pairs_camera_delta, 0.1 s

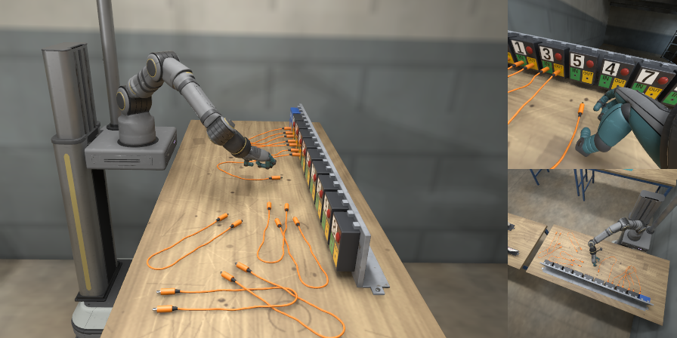R 17 -6 1282, 1 52 85, 99 10 -7, 22, tips 13 15 91, 14 64 91, 5 37 63. Base. Camera 1422, 3 -92 -40

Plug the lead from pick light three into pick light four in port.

position x=+8 y=+19 z=+9 rotation rx=-0.1 ry=+0.1 rz=+0.0 grip=+1 thumb thumb_x=+0 thumb_y=+0 thumb_z=+0 index index_x=+0 index_y=+0 index_z=+0 middle middle_x=+0 middle_y=+0 middle_z=+0 | base forward=+0 left=+0 turn_left=+0.0
